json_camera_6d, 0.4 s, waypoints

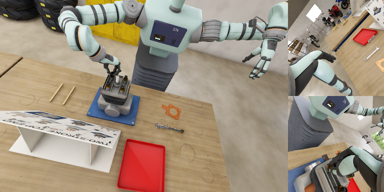R -146 -105 590, -18 57 80, 95 -11 30, 5, tips 13 30 105, 21 47 106, 5 47 105. L 435 -117 535, -20 57 80, 14 -79 60, 81, tips 13 10 103, 18 -89 104, 3 -90 105. Base. Camera 665, 20 -57 -79
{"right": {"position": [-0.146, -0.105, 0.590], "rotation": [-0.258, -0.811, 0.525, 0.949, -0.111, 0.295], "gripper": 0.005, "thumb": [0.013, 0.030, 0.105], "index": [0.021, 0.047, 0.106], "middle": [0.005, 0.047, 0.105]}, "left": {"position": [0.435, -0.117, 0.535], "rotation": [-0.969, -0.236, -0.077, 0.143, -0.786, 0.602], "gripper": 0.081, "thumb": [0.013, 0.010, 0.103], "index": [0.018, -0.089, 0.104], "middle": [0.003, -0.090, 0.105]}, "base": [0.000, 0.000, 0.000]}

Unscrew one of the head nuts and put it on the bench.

{"right": {"position": [-0.145, -0.105, 0.589], "rotation": [-0.902, -0.426, 0.074, 0.378, -0.695, 0.612], "gripper": 0.000, "thumb": [0.014, 0.041, 0.101], "index": [0.018, 0.038, 0.103], "middle": [0.005, 0.042, 0.103]}, "left": {"position": [0.435, -0.117, 0.535], "rotation": [-0.969, -0.236, -0.077, 0.144, -0.786, 0.602], "gripper": 0.081, "thumb": [0.013, 0.010, 0.103], "index": [0.018, -0.089, 0.104], "middle": [0.003, -0.090, 0.105]}, "base": [0.000, 0.000, 0.000]}
